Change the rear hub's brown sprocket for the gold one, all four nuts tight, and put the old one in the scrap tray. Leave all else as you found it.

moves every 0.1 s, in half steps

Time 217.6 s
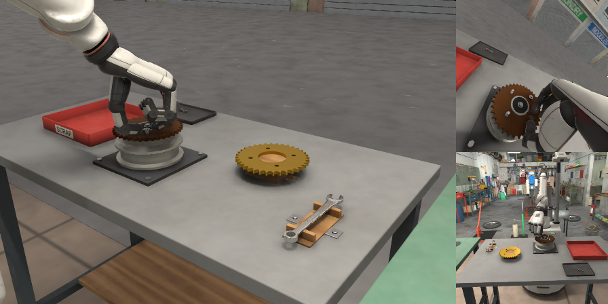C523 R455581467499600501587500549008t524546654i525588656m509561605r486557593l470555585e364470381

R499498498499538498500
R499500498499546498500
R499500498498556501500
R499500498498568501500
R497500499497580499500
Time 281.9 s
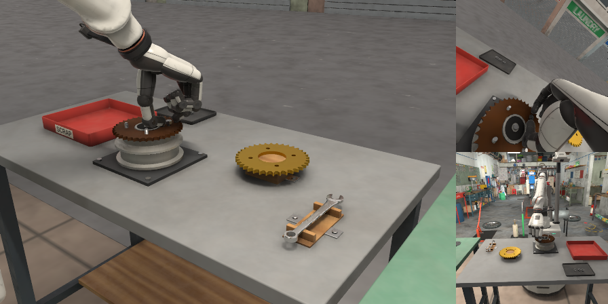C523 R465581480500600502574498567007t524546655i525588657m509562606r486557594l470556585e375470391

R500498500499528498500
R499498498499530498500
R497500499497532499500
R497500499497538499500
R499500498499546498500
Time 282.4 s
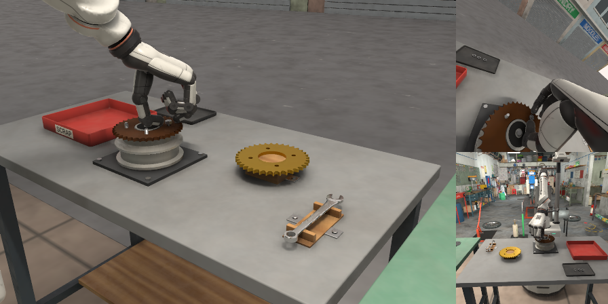C523 R464581480501600502591498541007t524546655i525588657m509562606r486557594l470556585e374470392

R499498498499556498500
R499498498497574499500
R497498499497586499500
R496500501497590499500
R496500501496592499500
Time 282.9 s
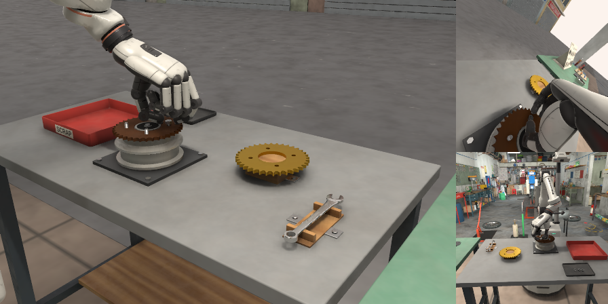C523 R464581479503600502598498480007t524546655i525587657m509562606r486557594l470556585e380472403

R496502501496596499500
R496504501496598501500
R496504501497600503500
R498502501497602503500
R498502501497604503500
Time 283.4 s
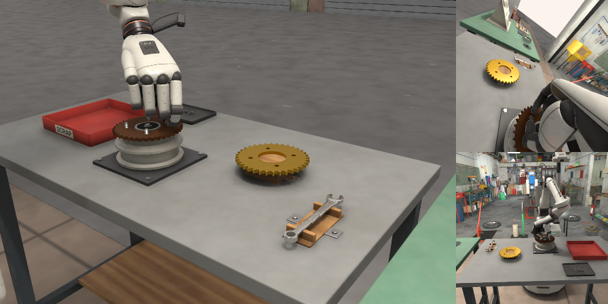C523 R463581480503600498534497406007t524546655i525587657m509562606r486557594l470556585e394484427

R499502503497606503500
R499504503499606504500
R501504502501606504500
R500502500501604504500
R500500500501602504500
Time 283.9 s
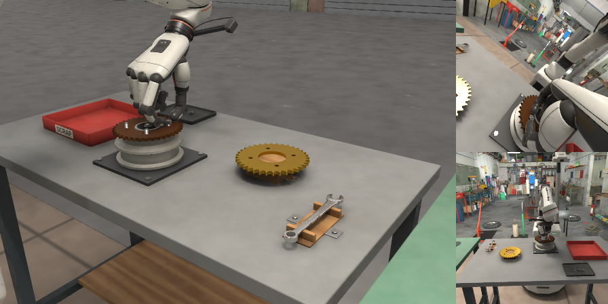C523 R463582480500600496446496416007t524546655i525587657m509562606r486557594l470556585e413501436

R502500499501582504500
R502498499503558503500
R500498500503532503500
R500496500503512501500
R498498501
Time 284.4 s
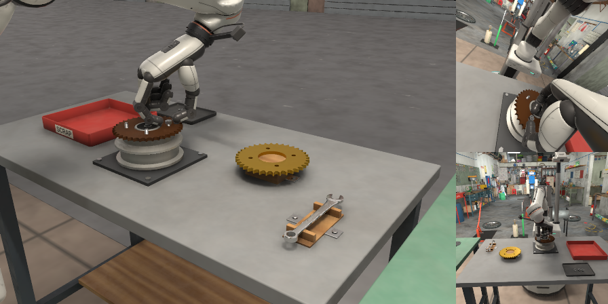C523 R463582481496600497409495459007t524546655i525587657m509562606r486557594l470556585e419502432

hold
Rt500501500i500498500
Rt500505500i500495500
R499498498503498501500i500495500
Rt500504500i501494500
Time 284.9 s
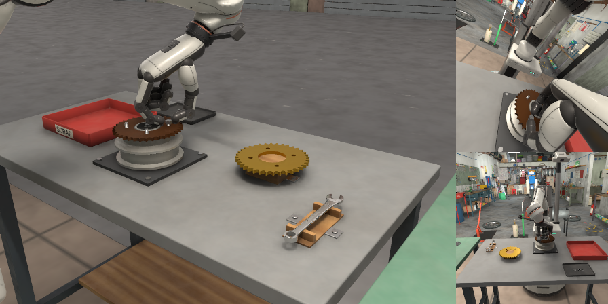C523 R463582481496600498409495458002t524550655i525584657m509562606r486557594l470556585e419502432

Rt500499500i501494500
Ri501494499
R499500498500498500500t500501499i500499499
R499500498t500504498i500497497m500500496r500501497l500500497
R499500498500498500500t501505498i501496497m500499495r500500496l501500496
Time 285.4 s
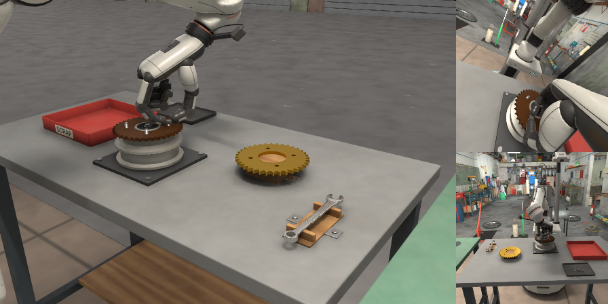C523 R463582481495600498410495457000t524549655i526580657m509562606r486557593l470556585e419502432

R499498498500488500500r500500496
R499498498500476500500i501495498m500500495r500500496l501501496
R497500497499450498500m500500495r500500496
R497500497499424498500r500500496l501501497
R497500497499406498500m500500496r500501496l500501497
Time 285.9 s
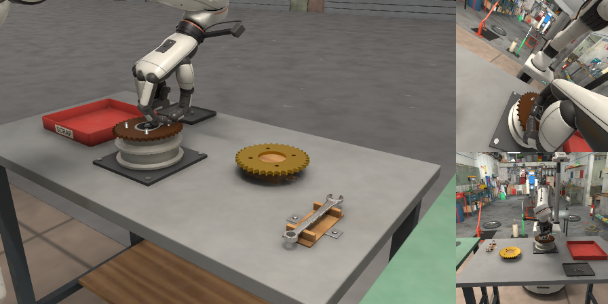C523 R463582481497600498431496428000t525551654i526580656m509561597r486557586l470557578e415501435

R498500494497396499500m500500496r499501496l500501497
R498498494497390499500
R500498494497390499500m500501496r499501497l500501497
R501498496499390498500
R501498496499392498500
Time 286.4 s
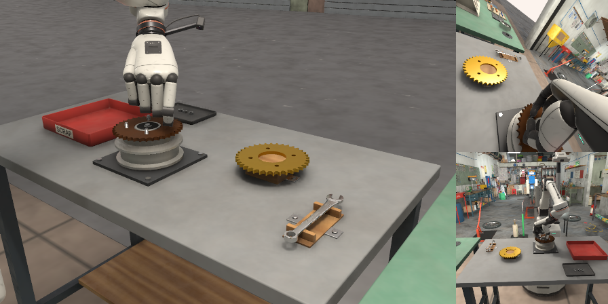C523 R463582480501600496525496403000t525551654i526579656m509562591r486558581l469559574e397487430

R501498496499394496500m500502498r500502498l500501499
R501500497501398496500
R501498497501400497500
R501498497502404499500
R501500497502408499500
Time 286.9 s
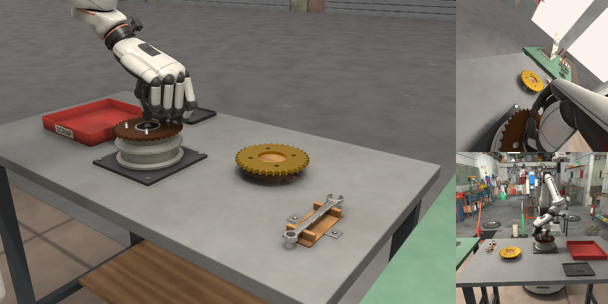C523 R464581479504600498594495466000t524551654i526579656m509564589r486560580l469560573e381474407

R501500497504410499500
R501500497504418499500
R499500498504428499500
R499500498504440499500
R499500498503452501500
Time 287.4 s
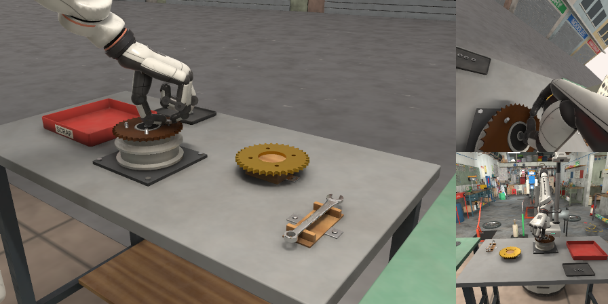C523 R465581480505600502592495538000t525551654i526579656m509564589r486560580l469560573e374470392

R499500498503462501500
R499500498504468499500
R499500498504474499500
R499500498502478499500
R499500498501478502500
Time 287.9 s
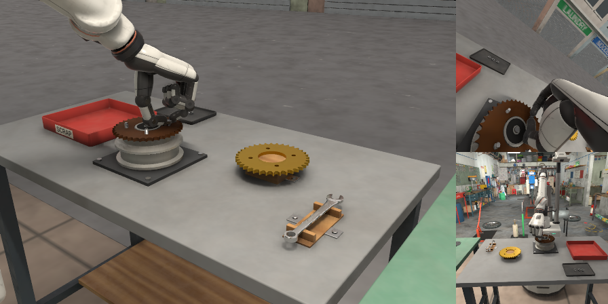C523 R465581480505600503577494563000t524551654i526580656m509564589r486560580l469560573e373470390

R499500498501480502500
R499500498503480501500
R499500498502478499500
R499500498502476499500
R499500498501474502500
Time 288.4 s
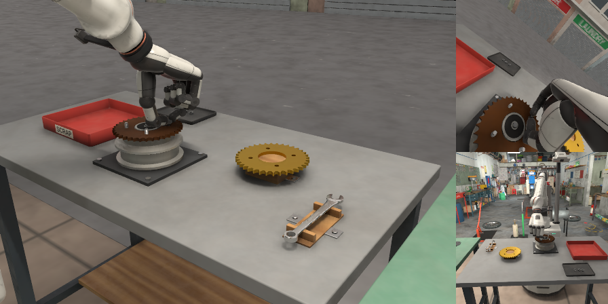C523 R465581480504600504562494578000t525551654i526580656m509564589r486560580l469560573e375470391

R499500498501470502500
R500502500501462502500
R500500500503456501500
R500500500503450501500
R500500500503440501500
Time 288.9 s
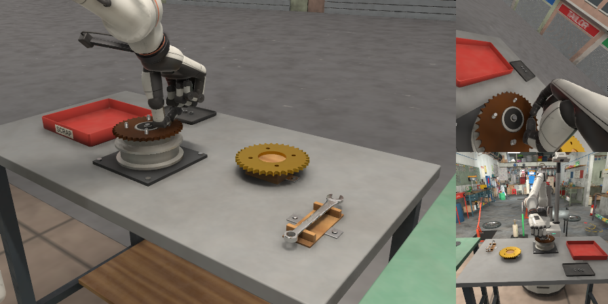C523 R465581480503600505528495596000t525551654i526579656m509564589r486560580l469560573e382471394

R500500500501428502500
R500500500499416503500
R498502501499408504500
R500502500499412504500t500504498i501497499r500501499
R500502500499428504500
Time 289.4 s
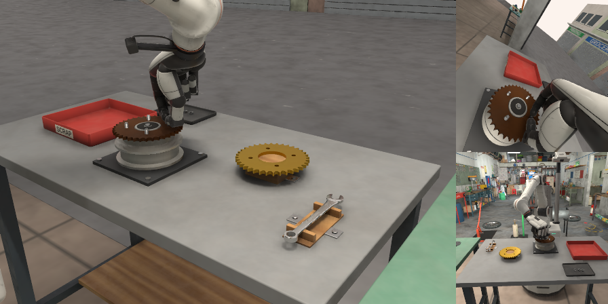C523 R465581481500600505452495588000t525551654i526579656m509564589r486560580l469560573e402479404

R498502501499450504500
R499498498497472503500
R499496498497486503500
R499494498499490503500
R499494498499492503500
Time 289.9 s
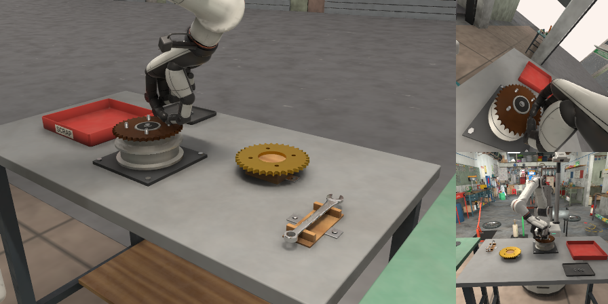C523 R465581481497600504430495571000t524551654i527579657m509564589r486561579l469560573e410484409

R497490499498492501500t500504499i500496498
R497488499500490500500
R497482499500490500500
R499478498500492500500
R500472500500492500500
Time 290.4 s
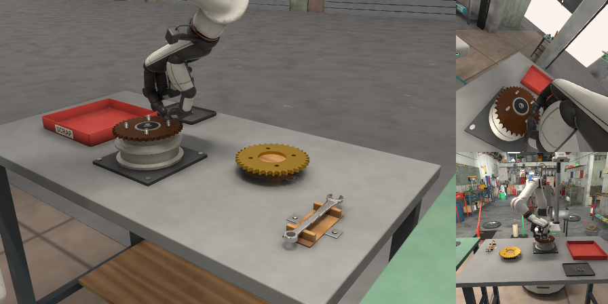C523 R465577481497600504424495565000t524551654i526579657m509564589r486561579l469560573e411484410

R500472500498492501500
R497482499
hold
hold
hold
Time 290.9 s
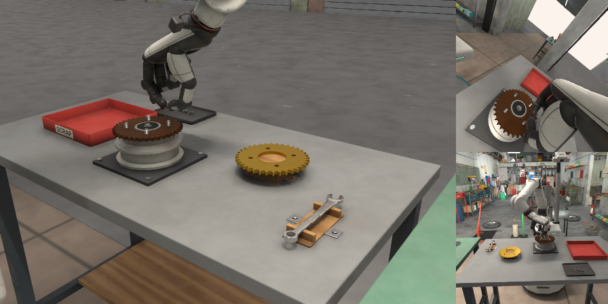C523 R465573481496600503422495562000t524551654i526579657m509564589r486561579l469560573e411485411

R502498516500518500500
R505498537500536500500
R506498553502550499500
R508498563502562499500
R507496566501566497500
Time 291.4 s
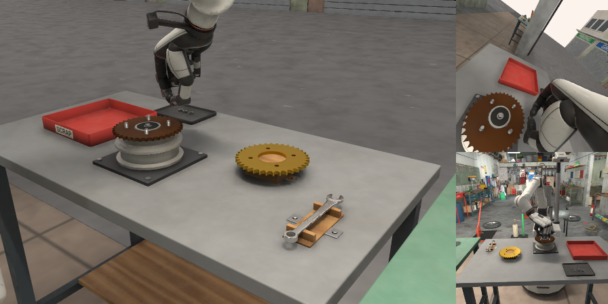C523 R466573494496600503454496589000t524551654i526579657m509564589r486561579l469560573e407483410

R509496565503566497500
R508496563505564496500
R507496559504560494500
R505494554504554494500
R505496549504550494500
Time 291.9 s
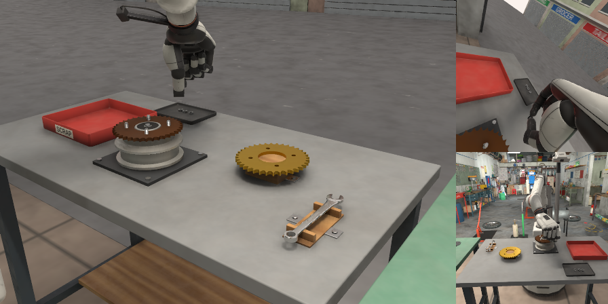C523 R469573511499600504508496600000t524551654i526579657m509564589r486561579l469560573e398479410

R506496545502546495500
R505496543503542497500
R504496539503538497500
R503496533501534496500
R503496531501530496500
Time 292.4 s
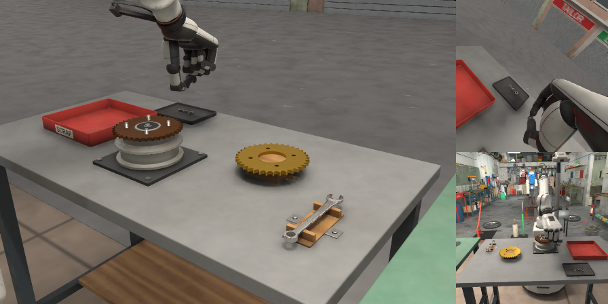C523 R470573521501600504544495590000t524551654i526579657m509564589r486561579l469560573e394478413

R503496531501528497500
R502498529501526497500
R501498527501528497500
R501498527501528497500
R505496530501528497500
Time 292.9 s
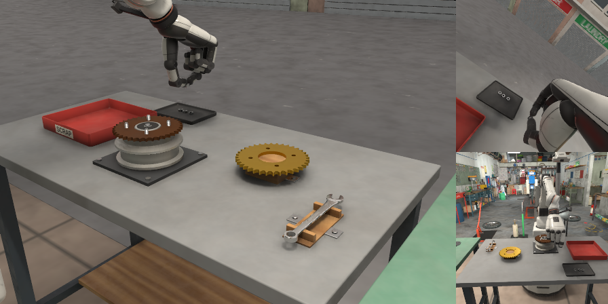C523 R471573530502600505566495575000t524551654i526579657m509564589r486561579l469560573e393480418

R503498533499532498500
R505498537499536498500t502505498
R506500545499544498500
R508504552499550496500
R509516559499554496500
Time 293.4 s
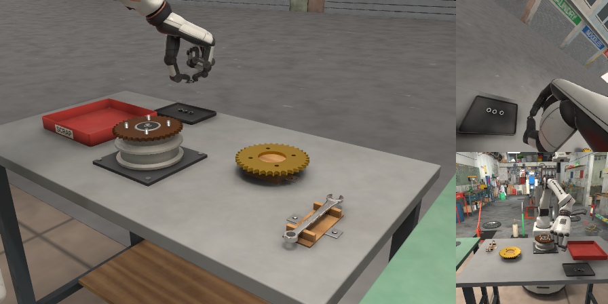C523 R473574542503600503590495543000t525551654i526579657m509564589r486561579l469560573e394486430

R509528560499558496500
R506546545499544496500
R502562523499524498500
R500560506
R500548500
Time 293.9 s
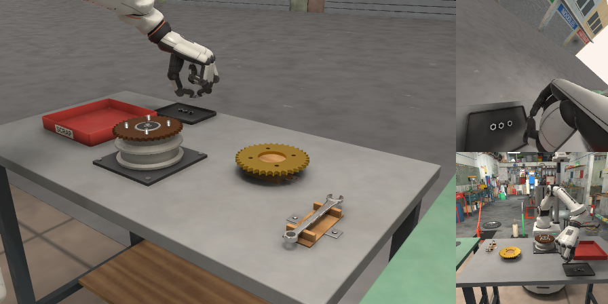C523 R474588550504600502598495518000t525551654i526579657m509564589r486561579l469560573e397501446

R499526498501500497500
hold
hold
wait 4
R503498497
hold
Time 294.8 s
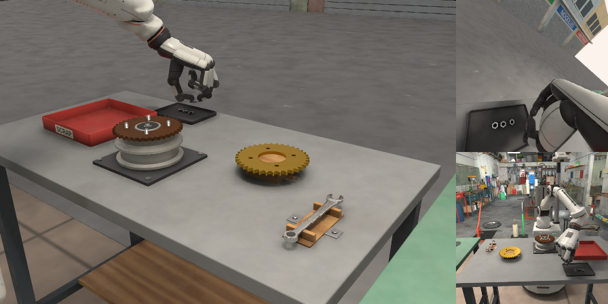C523 R474590550505600502598494518000t525551654i526579657m509564589r486561579l469560573e397501447

hold
hold
R498514505
R496532512
R496538512
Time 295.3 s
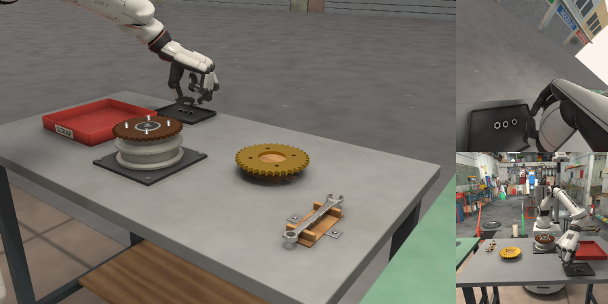C523 R474592551505600502598495518000t525551654i526579657m509564589r486561579l469560573e398503449

R498528507
R499520503
R499516498
R499510498
R499508498
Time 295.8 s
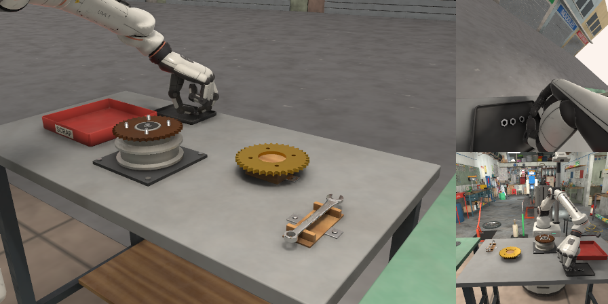C523 R474600553505600502598494518000t525551654i526579657m509564589r486561579l469560573e398506451

Rt500505498i501496499
hold
hold
Rt500502499i500498499
Rt501500500i500500499
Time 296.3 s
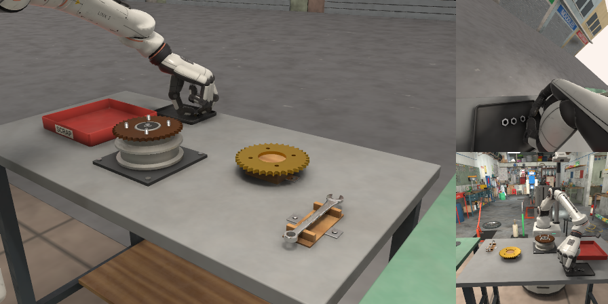C523 R474601553505600502598494518000t524552654i526579657m509564589r486561579l469560573e398506451

Rt501499500i500501499
Rt501498500i500502500
Rt500497500i500503500
R501498497t500492500i499509500m500498507r500500504l501497504
Rt499494500m500497510r500498505l500498504
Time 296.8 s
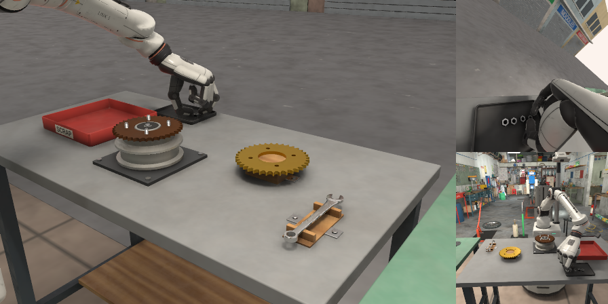C523 R473601553505600502598494518002t525549654i526582657m509564589r486561579l469560573e398506451

Ri499506500m499498512r500497510l501497507
Ri499502500m499500509r500499506l501499504
Rm500501506r500500505l501500502
Rr500500503l500500502
Rm500500502l500500502
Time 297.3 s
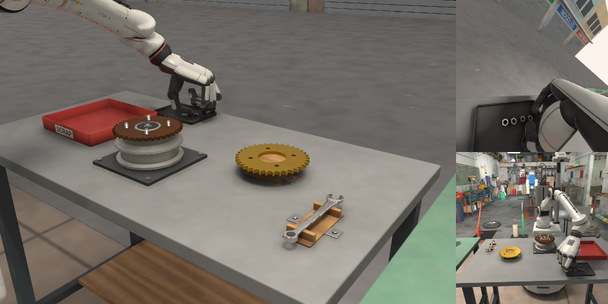C523 R474601553505600502598494518011t524544654i525590657m509562604r486558590l469557580e398506451

Rr499500503l500500502
Rr500500503l501500502
Rr500499502l501500502
hold
R499488496l500499502
R499472496
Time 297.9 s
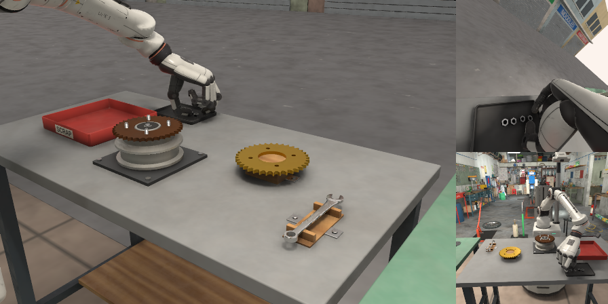C523 R474600553505600502598494518010t524544654i525590657m509562605r486557594l470556584e398506451

R498452490
R496432476
R490420461
R485412448
R482418434
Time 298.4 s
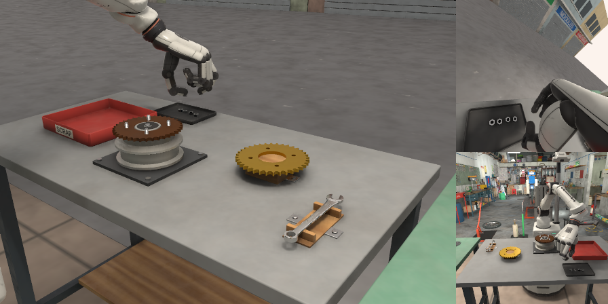C523 R471582546506600503598494518010t524544654i525590657m509562605r486557593l469555585e394495441

R480426422498502501500
R478444410
R476462400497504499500
R474478394499504498500
R474486393499504498500
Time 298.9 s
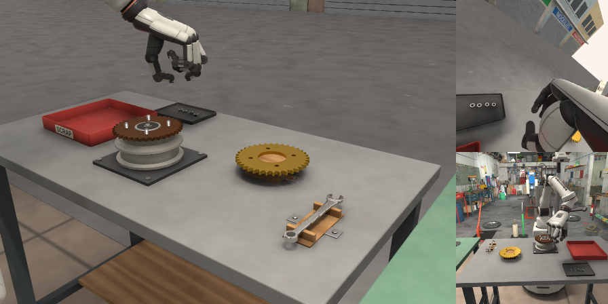C523 R466569522508600504598492516010t524544654i525590657m509562605r486557593l469555585e385478420

R476488392497504499500
R476488394497506497500
R474490394
R474490393497504499500
R476490398497506499500
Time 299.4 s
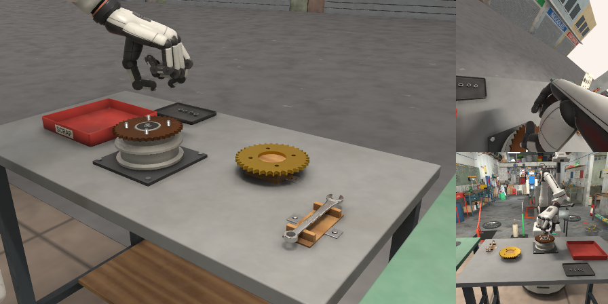C523 R460566496511599504599489513010t524544654i525590657m509562605r486557593l469555585e374471396

R479490412497504499500
R484494431496502499500
R490496448496502499500
R495498468
R497498486498502501500
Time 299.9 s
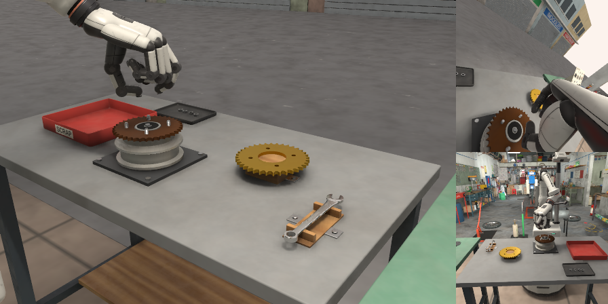C523 R455564477513599503599487510010t524544654i525590657m509562605r486557593l469555585e366470382

hold
hold
hold
hold
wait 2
R500500500
